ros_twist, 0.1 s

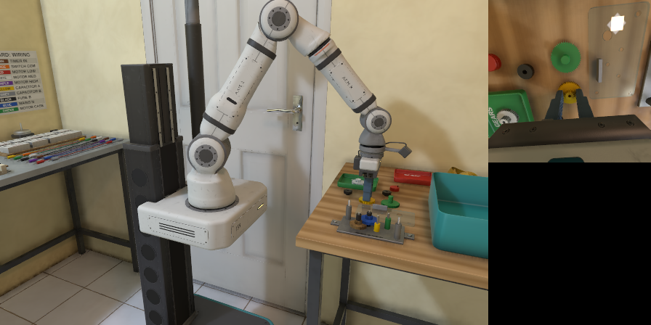R 489 174 841, -1 0 -100, 1 -100 0, 24. Base. Camera 594 -821 1236, -44 85 -29, 89 45 -2

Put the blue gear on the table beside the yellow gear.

twist: {linear: {x: 0.000, y: 0.000, z: 0.090}, angular: {x: 0.00, y: 0.00, z: 0.00}}
gripper: {position: 0.029}
cmd_vel: {linear: {x: 0.000, y: 0.000}, angular: {z: 0.00}}
